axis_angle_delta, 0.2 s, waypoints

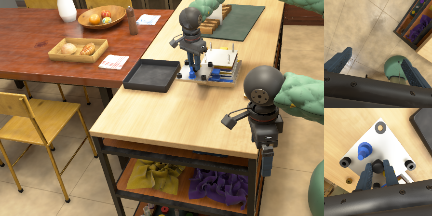R 820 -80 154, 0 0 -100, 65 -76 0, 25. L 692 559 261, 0 0 -100, 0 -100 0, 110. Base. Camera 859 1207 927, 8 -80 -60, -99 0 -13

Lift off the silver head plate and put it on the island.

right position: 1.9 2.6 -3.5; rotation: -0.26 -0.28 -0.93 0.6; gripper: 0.0
left position: 0.0 0.0 0.0; rotation: 0.54 -0.84 -0.01 0.1
base: 0.0 0.0 0.0
